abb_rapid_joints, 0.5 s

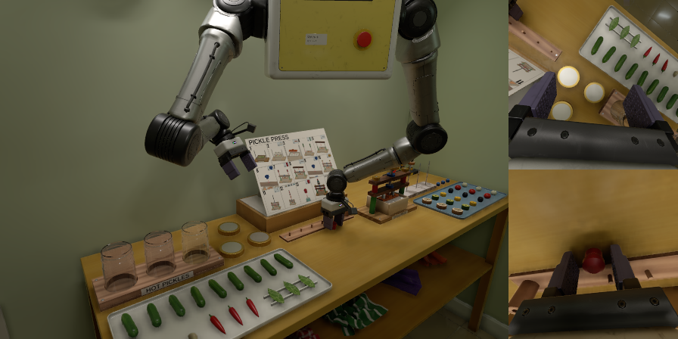R joints 12 28 -81 85 19 -60 41, 208 -133 21, 0 0 -100, -51 86 0, 46. L joints -41 21 1 135 53 -104 76, 93 214 279, -35 -51 -79, -83 55 2, 94. Torso joints 741. Base. Camera -874 232 594, 95 -5 -31, -5 -100 0
T_ROB_R: MoveAbsJ [12.0,28.0,-81.0,84.5,18.7,-60.0,41.3], vmax, fine, tool0;
T_ROB_R: g_MoveTo 46.1;
T_ROB_L: MoveAbsJ [-41.0,21.5,1.2,134.6,53.2,-104.0,76.3], vmax, fine, tool0;
T_ROB_L: g_MoveTo 94.0;
Set_torso [741.4];
Set_base [0.0,0.0,0.0];

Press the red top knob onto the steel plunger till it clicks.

T_ROB_R: g_MoveTo 0.0;
Set_base [-0.1,0.1,0.0];
